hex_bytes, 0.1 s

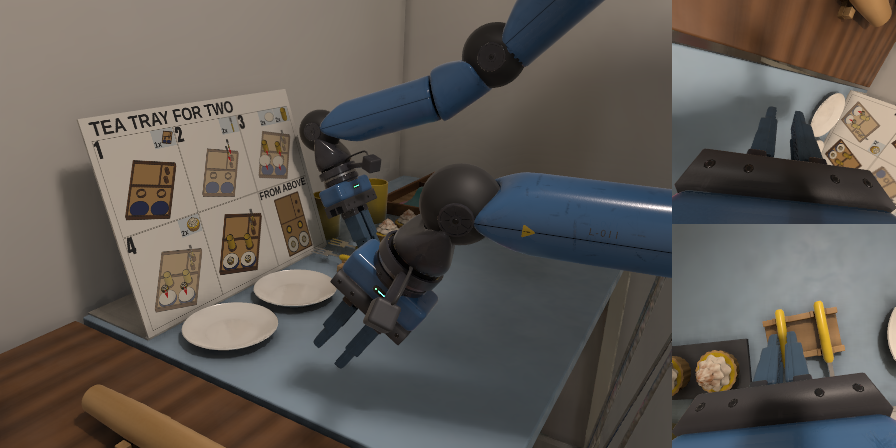R 61 383 975, 40 87 -28, -59 0 -81, 10. L 3 344 574, -51 82 26, -73 -57 38, 22. Base. Camera 411, 0 33 94, 100 0 0

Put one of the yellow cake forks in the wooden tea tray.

8437D17847F27EF7F8FFF800800800800800800C43800800800
